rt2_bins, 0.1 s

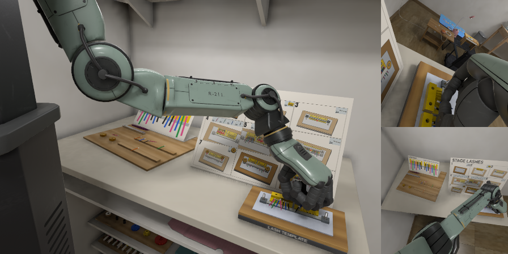R 91 -563 39, -2 0 -100, -75 -66 2, 0, tips 22 47 128, 25 64 131, 8 53 80, -13 50 71. Base. Camera -353 -259 384, 94 -8 -32, -8 -100 3

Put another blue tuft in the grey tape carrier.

0 128 128 126 128 128 128 255 128 128 128 128 128 128 128 128 128 128 128 128 128 128 128
